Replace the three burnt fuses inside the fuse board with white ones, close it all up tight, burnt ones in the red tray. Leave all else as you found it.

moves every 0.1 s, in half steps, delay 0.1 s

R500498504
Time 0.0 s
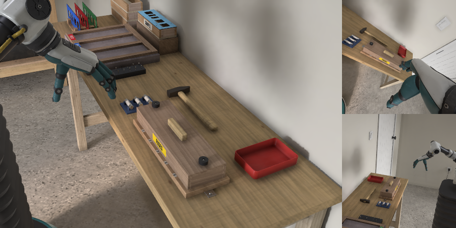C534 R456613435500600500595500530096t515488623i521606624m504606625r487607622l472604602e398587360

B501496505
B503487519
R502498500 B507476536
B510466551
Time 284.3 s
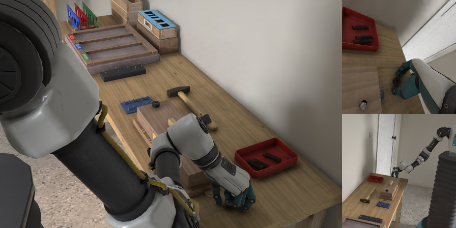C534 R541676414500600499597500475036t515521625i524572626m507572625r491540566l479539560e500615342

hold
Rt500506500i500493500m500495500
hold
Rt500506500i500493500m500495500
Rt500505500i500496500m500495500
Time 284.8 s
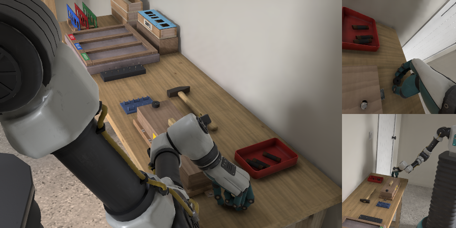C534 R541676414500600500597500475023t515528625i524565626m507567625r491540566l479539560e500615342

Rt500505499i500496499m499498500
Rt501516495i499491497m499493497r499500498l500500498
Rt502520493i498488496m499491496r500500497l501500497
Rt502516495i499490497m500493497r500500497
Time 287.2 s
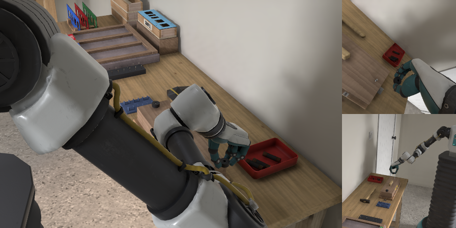C534 R536653426501600500582500557017t515531624i524562626m506564625r490543556l478542551e520600331

R491492516500460502500t502513497
R491494516500460500500t501512497
R491496515500460500500t501511497i498493498m500495498
R491496515500460500500t501509498i499494499m500496499
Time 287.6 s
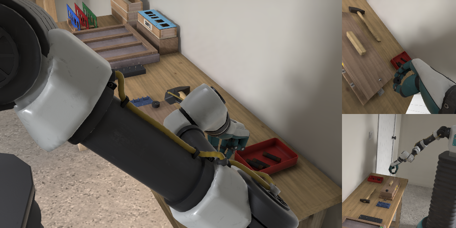C534 R535652430500600499558500581017t515531624i524562626m506563625r490543556l478542551e526593330

R491496515500460500500t501507498i499496498m500498499
R491496513500462500500t501505499i499496499r500500501
R492496508502470500500t501504499i499497499m500499500l501499501
Rt501505499m500498500r500499502l501499502
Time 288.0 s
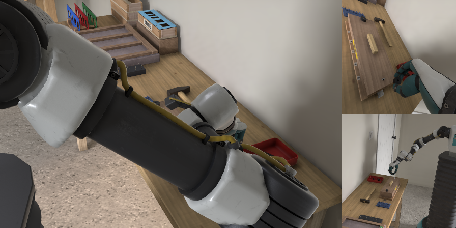C534 R533652432501600500538500593018t515530624i524562626m506564625r490543557l478542551e531588330

hold
hold
Rt501504499m500499499r500500501l500500501
Rt501503499i500497499r500500502
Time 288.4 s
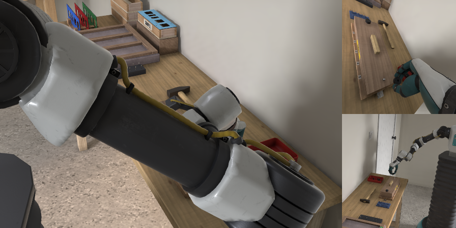C534 R533652432501600500537499593018t515530624i524562626m506564625r490542558l479541553e531587330

R496498504498490500500t501502499i500498499r500499502l500499502
R494496506498476500500t501505499i500497499r500499502
R493494510500464500500t501509498i499495499m500497499
R493496510500460500500t501514496i499493498m500495498r500501499l501501499
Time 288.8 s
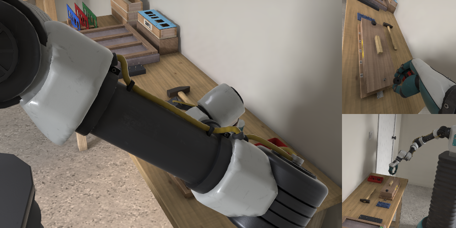C534 R533652433501600500522500598018t516530624i524562626m506564625r490541561l478540555e533584331

R490496509500460500500t501516495i498491497m500493498r500501497l501501498
R490494507500460500500t501514496m500494498
R492494506500460500500t501513497i498493498r500501497l500501498
R492496506500462500500t501512497i499493498m499495498l500501498
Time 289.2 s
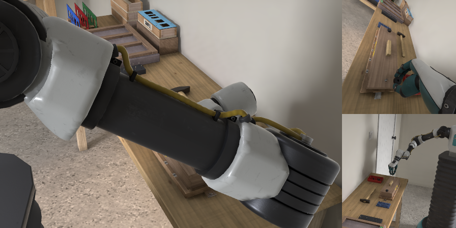C534 R531652435501600500492500600017t515531624i523562625m507563625r490542558l479541553e536579334

R492494506500460500500t501511497i499494498r500501498
R492496502500460500500t501508498i499495499m500497499
R492494502500460500500t501506498i499496499m500498499
R492496500500460500500t501505499i500497499r500500501
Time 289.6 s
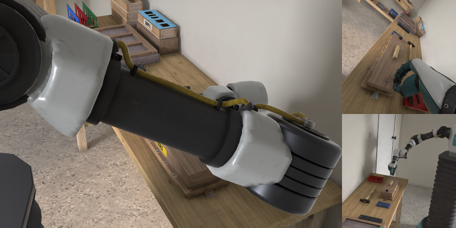C534 R530651436501600500464500593017t515531624i523562626m506564625r490543556l478542551e536577338

R492494500500460500500t501504499m500499500r500499502l500499502
R492496500500460500500t501505499m500498500
R492494500500460500500t501507498i499496499
R492494500500460500500m500497499l501500500
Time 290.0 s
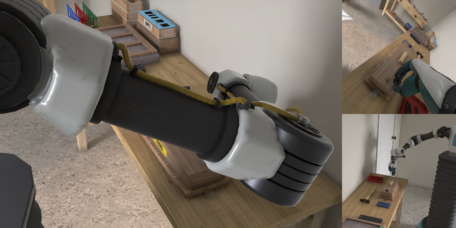C534 R529651436500600501436500576018t516530624i524562625m506564625r490542558l478541553e535580342

R492496498500460500500
R492496498500460500500i499495499r500501499
R494496496500462500500t500508499m500496499l500500499
R494496496498462500500t500508498
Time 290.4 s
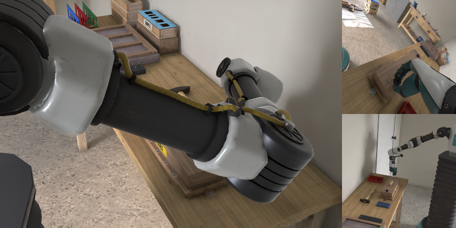C534 R528651436500600501418499557017t516530624i524562626m506564625r490543558l479541553e531584348

R494496496498460500500r500500499
R494494496500460498500t501506499i499496499m500498499
R494494496500462498500t501504499i500497499r500500501l500500501
R492494494500460500500t501503499m500499499r500499502l500500502
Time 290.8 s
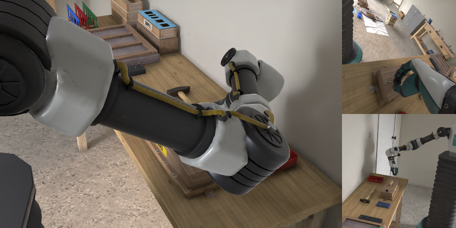C534 R527650435500600501405500532018t515530625i524562626m506563625r490542557l478541552e526588356

R492496494500462500500i500498499r500499503
R494496494500464498500t500503499r500499503l501499502
R494496494498470500500t500505499l501499502
R496494496498478500500t501509498i499496499m500497499l501500501
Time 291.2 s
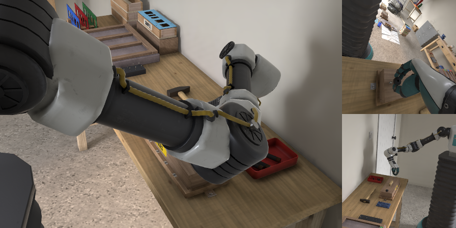C534 R526650434499600500400499504018t515530624i524562625m506564625r490541561l479540555e521591364

R498494498500486498500t501513497i499494498m500495498r499501498l500501498
hold
R498496496500500500500t501510497r500501497
Rt501508498i499495499m500496499r500501497l500501498
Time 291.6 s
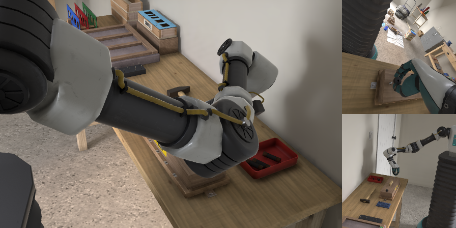C534 R526650434500600501400500499017t516531624i524561625m506564625r490542559l478541553e520591365

Rt501507498i499496499
R498500498t501506499m500497499l500500499
R496506498t501505499i499496499r500500501l501499501
R496514500t500504499i499497499m500498499r500499502
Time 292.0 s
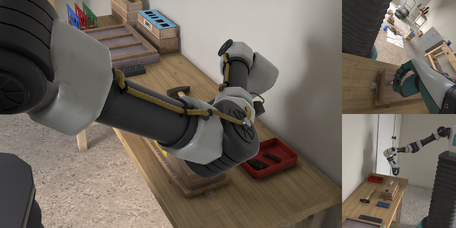C534 R526651434500600501400500500017t516530625i524562625m506564625r490543557l478541552e520591365

R496522500t500503499i499498499r500499502l501499502
R494524498498500498500m500499500r500499502l500499502
R494518498t501504499i500498500r500499502l500499502
R496510498t501509498i500496499m500497499l500500501
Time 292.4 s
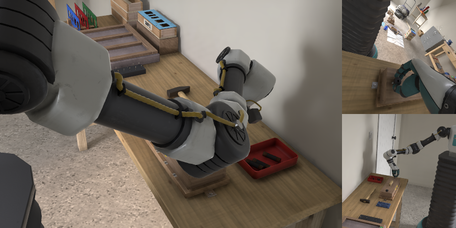C534 R525656435500600499400500500018t516530624i524562626m507564625r490541560l478540555e517593368

R498506498t501511497i499494499m500495498r500501499l500501499
R498506496r500501497
R498508496t501508498i499496499m500496499l501501498
Rt500507499m499497499r500501498l500501498
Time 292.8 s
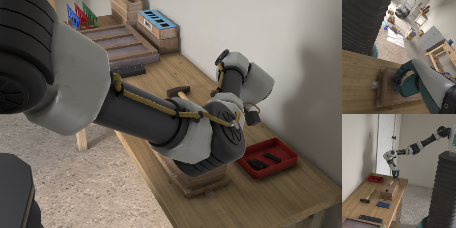C534 R525657435500600500400500500017t516531624i524561626m507564625r490542558l479541553e516594368

Rt501506499
Ri500497499m500497499
Rt501505499i500498499m500498499r500499501l501499501
Rt500504499r500499502l501499502
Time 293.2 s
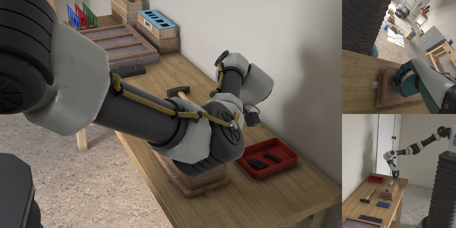C534 R525658435500600500400500500017t516530624i524561625m506564625r490542557l478541552e516594369

Rt500503500i499499500m500499500r500499503l501499503
R500502498t500506499i499498500m500497500
Rt500508498i499497500m500496499r499500500l501500500
R498496500t500504499m500497499r500500498l500500499
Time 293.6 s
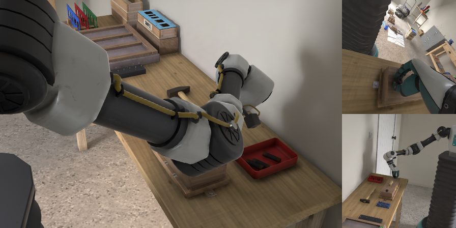C534 R525659435500600499400500500015t516533624i524562626m506564625r490542560l479540555e515594369

R496494498t499501500r500500499
Rt499500500i500498499m500498499
R496496494r500500502l500500501
R498498494t500501499m500499499l500500502
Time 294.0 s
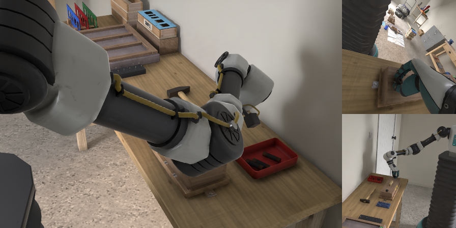C534 R525658434500600499400500500016t515531625i524560625m506563625r490541559l478540554e516594368

R502498496r500500502
R502496500t500501500i500501500r500499502l501499502
R500496502t500501500i500499500
R498496500t500502500i500498500m500498500
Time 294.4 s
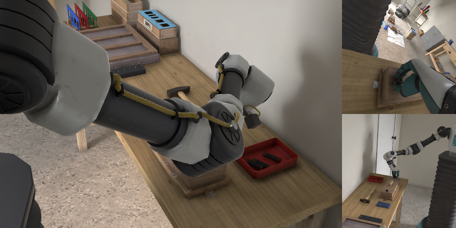C534 R525659435500600500400500500016t515531624i524561625m506564624r490541562l479539556e515594369

Rr500500499l500501499
R496496496t500503499i500498499m500498500r500501499
hold
Rt500502500i500499500
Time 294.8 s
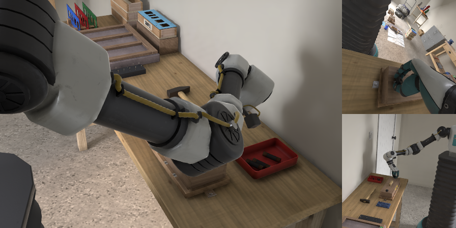C534 R525659435500600499400500500012t515533624i524558625m506562625r490541561l479540555e516594369

Ri500503500l500499501
Ri500500501r500499501
Ri500499500
R496496496r500500502l501500501
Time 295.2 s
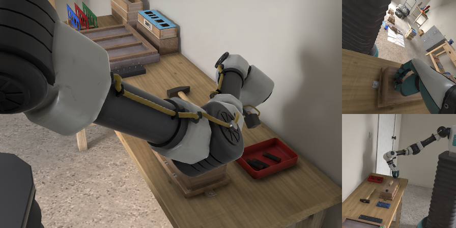C534 R525659434500600499400500500012t515534624i524559625m506562625r490540562l478539556e516594369

Rm500499500
hold
Rl500500501
hold
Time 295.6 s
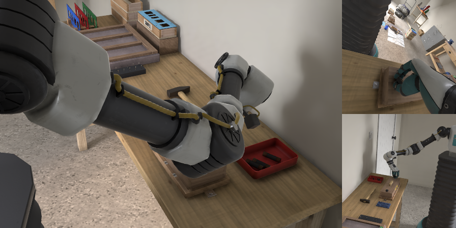C534 R525659434500600499400500500011t515533624i524558625m506562625r490541563l479539557e516594368

hold
R498490498
R498484498r500499501
R494480504t500499500i500504500m500501500
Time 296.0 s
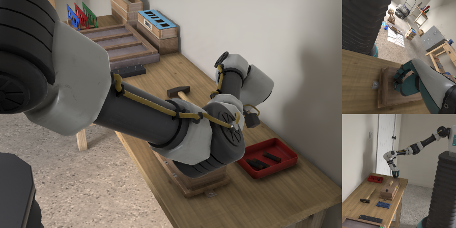C534 R525657434500600500400500500011t515533624i524558625m506562625r490541564l479539558e516594368

R491480513
R483484525
R480492533
R480502535
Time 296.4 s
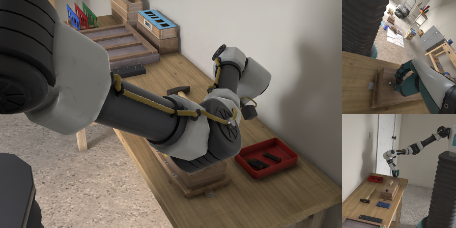C534 R522655439500600500400500500015t515532624i524562625m506563625r490540564l479539558e513593373

R481510529
R487514519
R493516510
R496512502
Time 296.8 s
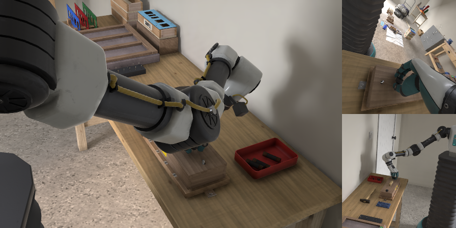C534 R520659445500600499400500500015t515532624i524562625m506563625r490540564l479539558e507592381

R496506498
hold
hold
hold
Rt500498500i500501500
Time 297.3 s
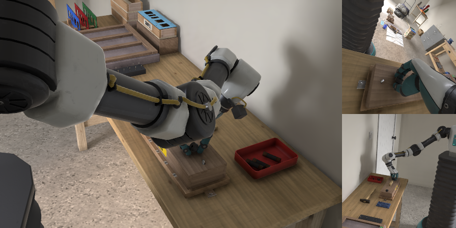C534 R520660445500600499400500500015t515533624i524562625m506563625r490540564l479539558e506592382

Rt500497500i500502500m500502500r500500501l500500501
Rt500496500i500503500m500503500
Rt500496500r500500501l500500501
Rt499496500
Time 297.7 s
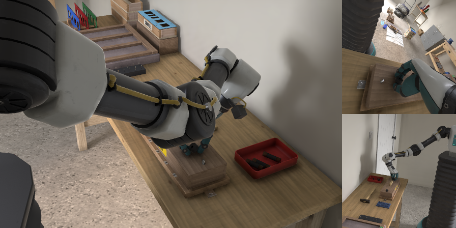C534 R520660445500600499400500500020t515530624i524565625m506565625r490540565l478539559e506592382

hold
Rt499497501
hold
Rt500503500i500499500m500499500
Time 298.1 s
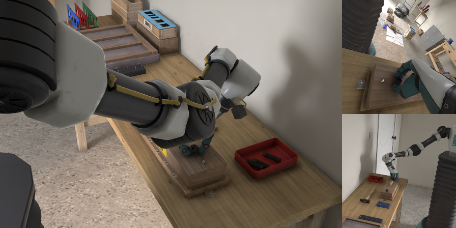C534 R520660445500600499400500500022t515528624i524565625m506565625r490540566l478539559e506592382

Rt500500501i500500501m500500501
Rt500497500i500503500m500503500
Rt500496500i500503500
R496498496t500495500m500502500
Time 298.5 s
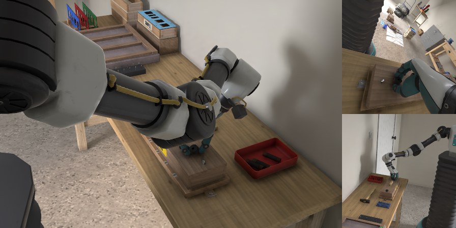C534 R520660445500600499400500500024t515528625i524566625m506567625r490540566l478539559e506592382

hold
hold
hold
hold
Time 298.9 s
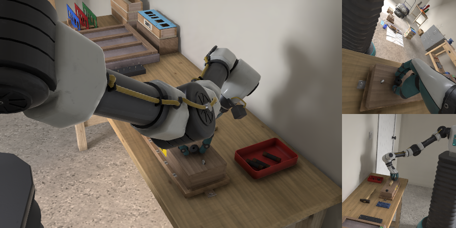C534 R520660445500600500400500500027t515525624i524568625m506567625r490540566l478539559e506592382

Rt501493500i500504500m500505500
Rm500506500
Rt501493500i500504500m500506500
Rm500504500
